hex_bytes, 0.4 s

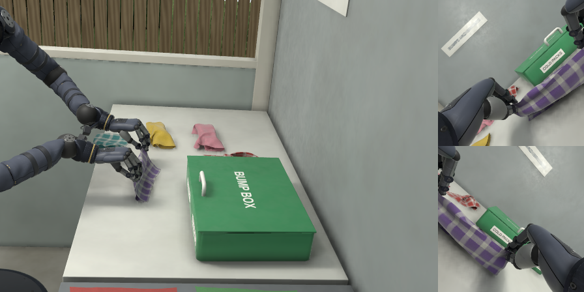R -198 751 1480, 59 81 0, 80 -59 14, 0, tips 12 39 124, 21 51 126, 4 52 126, -13 47 121, -27 49 109. L -201 751 1696, 59 81 1, -80 59 13, 0, tips 16 -40 126, 23 -55 127, 4 -51 126, -13 -47 121, -28 -49 109. Base. Camera 832, 3 39 92, 100 -8 0

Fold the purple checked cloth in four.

7FC80E7FB800800800FFF8008008008008008008008008008008008008008008007F97EB800800800800FFF800800800800800800800800800800800800800800800800800800
